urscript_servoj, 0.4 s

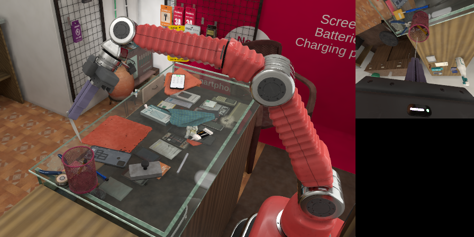R joints -12 26 60 31 67 -54, 708 272 277, 33 55 -77, -87 50 -2, 2. Camera 124 761 772, 37 -73 -58, -88 -48 4
servoj([-0.2017, 0.4549, 1.0480, 0.5377, 1.1770, -0.9467])
rq_move(252)

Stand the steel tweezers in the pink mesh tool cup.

servoj([-0.2299, 0.5085, 1.0346, 0.5798, 1.1142, -0.9466])
rq_move(255)
